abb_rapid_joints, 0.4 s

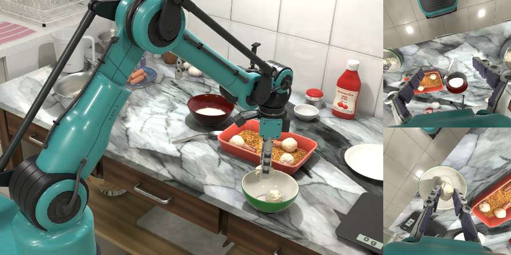R joints 15 39 128 0 89 44, 595 -332 116, 1 0 -100, 86 51 1, 30. L joints -17 28 103 0 90 17, 595 10 286, 0 0 -100, 0 100 0, 116. Torso joints 155. Camera -466 -822 890, 72 49 -50, 58 -82 3
T_ROB_R: MoveAbsJ [15.2,39.2,128.3,0.0,89.2,44.4], vmax, fine, tool0;
T_ROB_R: g_MoveTo 30.3;
T_ROB_L: MoveAbsJ [-16.5,28.2,102.5,0.0,90.0,16.5], vmax, fine, tool0;
T_ROB_L: g_MoveTo 116.0;
Set_torso [155.5];

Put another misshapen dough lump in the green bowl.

T_ROB_R: MoveAbsJ [15.8,38.7,128.9,-0.1,89.7,43.9], vmax, fine, tool0;
T_ROB_R: g_MoveTo 29.6;
T_ROB_L: MoveAbsJ [-16.6,28.1,102.5,-0.1,89.9,16.5], vmax, fine, tool0;
